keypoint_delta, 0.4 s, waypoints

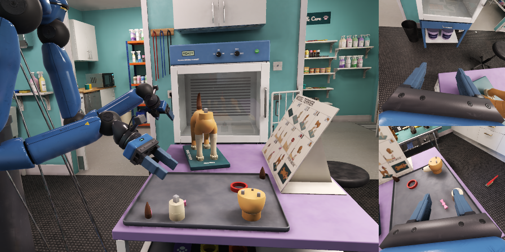R -72 273 687, 78 55 -30, -39 4 -92, 54. L -134 235 1293, 29 64 71, 93 0 -37, 73. Base. Camera 393, -1 22 98, 100 4 0

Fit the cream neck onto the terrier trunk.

R505512475483524474458517476 L500500500 B500500500
